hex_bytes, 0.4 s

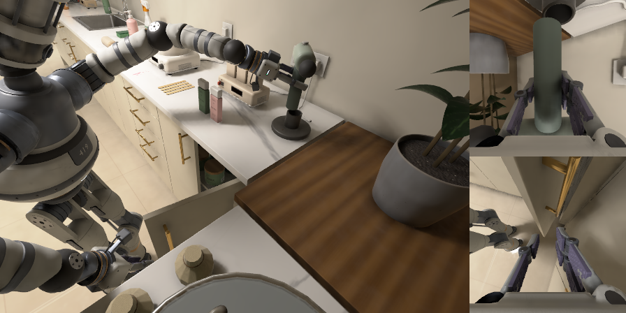R -220 627 265, 27 87 42, 84 0 -53, 30. L 228 298 712, 94 34 -5, 5 0 100, 40. Camera 1404, 3 66 75, 100 -5 0

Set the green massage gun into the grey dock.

800800800800800800BF18438AA8F57DE8087DEBF8
